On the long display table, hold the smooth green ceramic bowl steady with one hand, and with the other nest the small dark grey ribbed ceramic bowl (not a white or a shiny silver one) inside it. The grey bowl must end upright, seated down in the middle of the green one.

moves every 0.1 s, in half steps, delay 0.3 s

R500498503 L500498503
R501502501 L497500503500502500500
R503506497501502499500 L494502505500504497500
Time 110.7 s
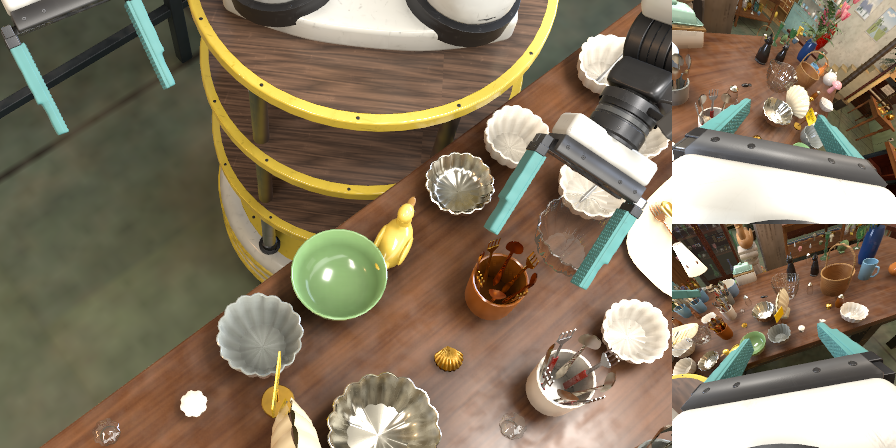C566 R450693371541556428414497449110e475604468 L564711337449541425415465538110e585608432

R506514489503504497500 L487504509500508494500
R509524483504506496500 L478508515502512490500
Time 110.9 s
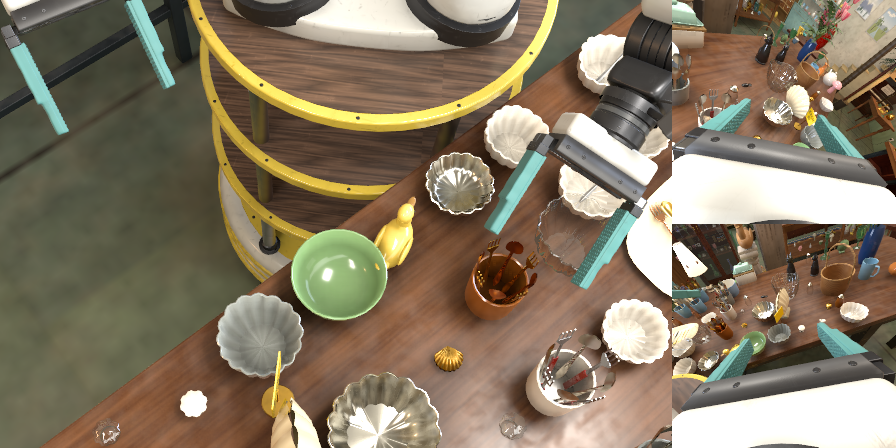C566 R450693371541556428414497449110e475604468 L564711337449542425415465539110e585608433

R514538476509508495500 L468512519503518486500
R518548470510512493500 L461516523502522482500
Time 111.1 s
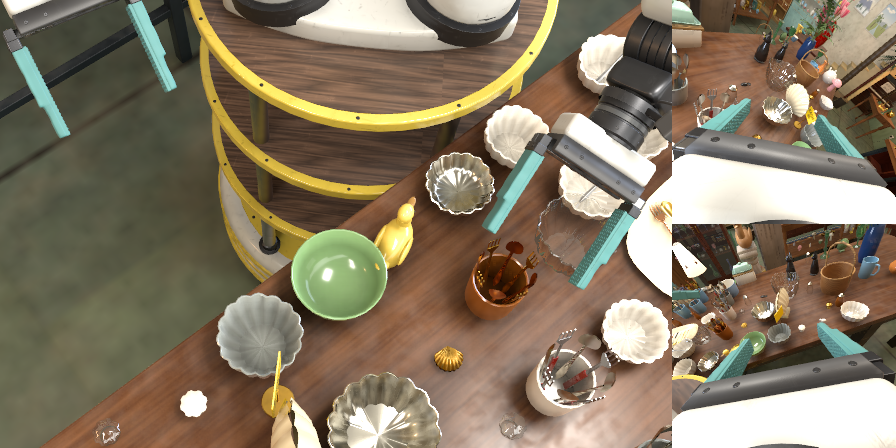C566 R451694370541556428414498450110e475604468 L563712337448542426415466540110e585608432

R523556463512514492500 L456518527502526482500
R523562457514516492500 L452520531504528480500
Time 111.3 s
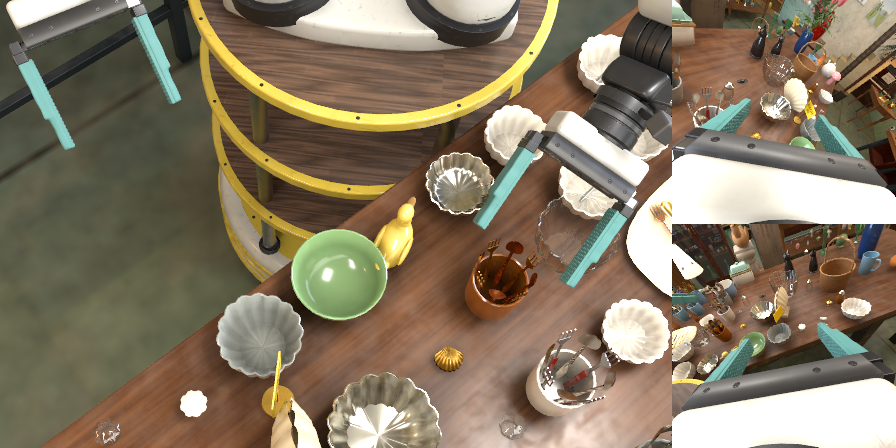C566 R452697367540557428412501452110e474604466 L560713339446545429416470545110e585608433

R526568454514518492500 L452526528504528478500
R526568454513518491500 L452532528504528478500
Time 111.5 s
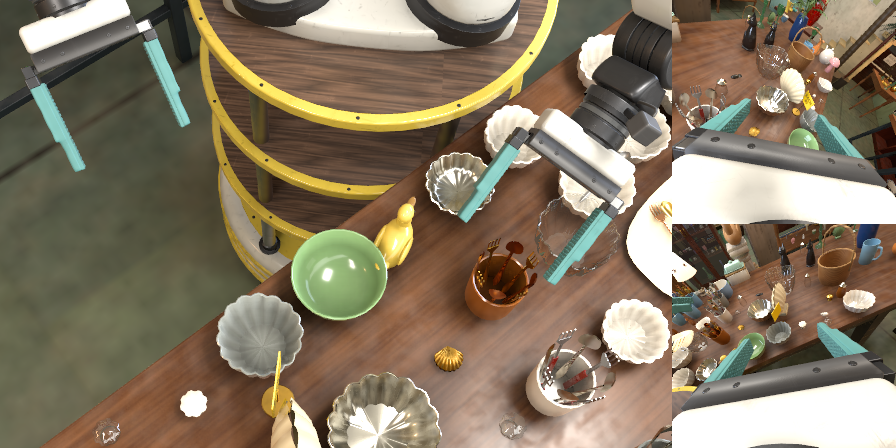C566 R454703363538559429410505456110e471605463 L555715341443550434418475552110e584608433

R526568454513516491500 L455544528504528480500
R526568454514516492500 L456554529504528480500
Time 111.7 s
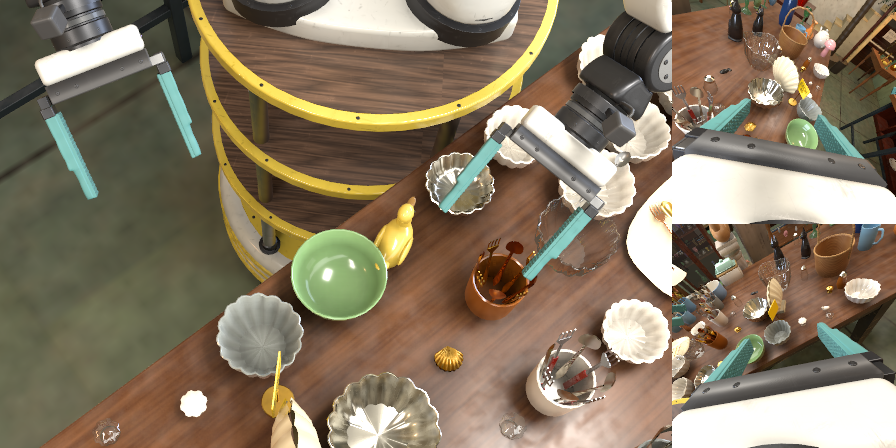C566 R457711358536562430408511462110e467605458 L550717344441555441423481560110e583607434

R526566454514518492500 L456566529504528480500
R524566456515518489500 L455576531504528478500
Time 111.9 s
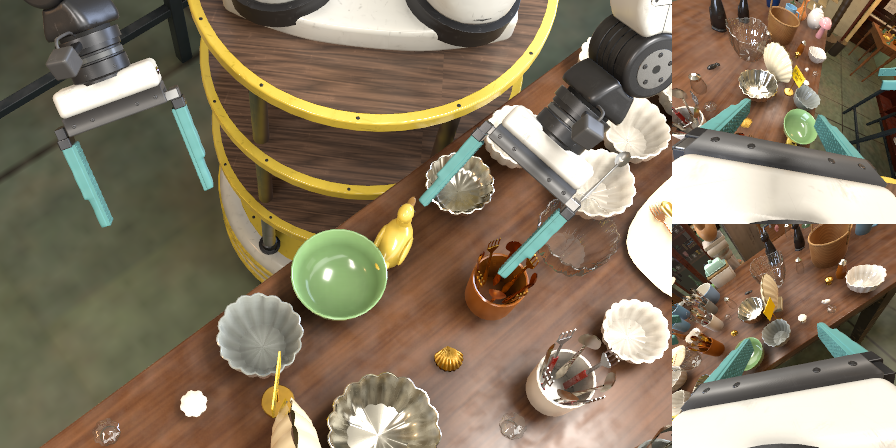C566 R459718352534564431406516469110e462606452 L545722347440561448428486568110e582607433

R524562459513516491500 L456578529504528478500
R523558463512514492500 L458574528504526480500
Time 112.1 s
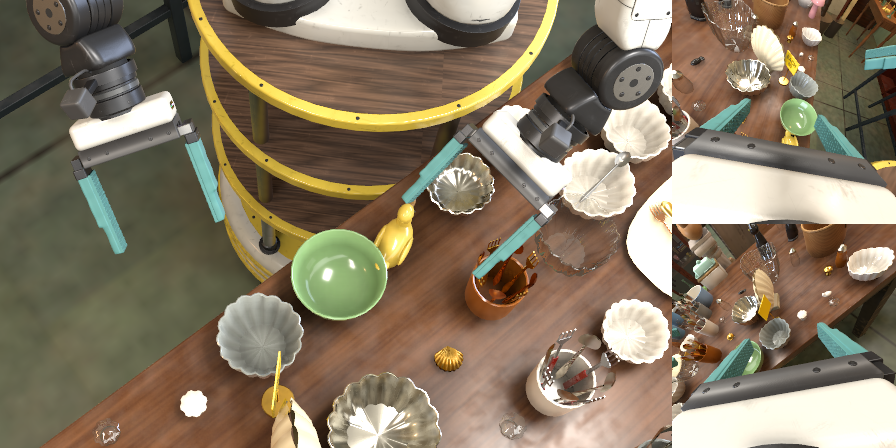C566 R462726347532567433405521476110e457609444 L540728350439566456435491575110e582608429

R520546468510512493500 L464566525504524483500
R515536475507510496500 L471554521503520486500
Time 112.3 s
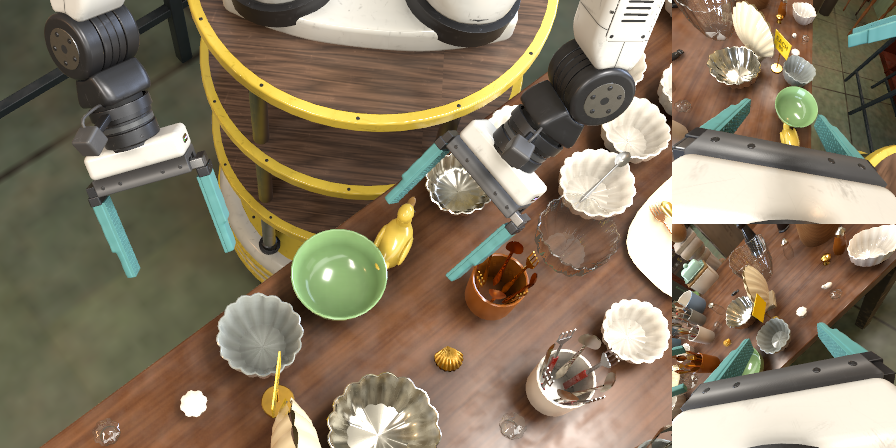C566 R465734342531569434405527484110e454612436 L535737353441572463443495582110e582610422

R511524485506506497500 L481538515502514490500
R506514492503504497500 L488522511500508494500
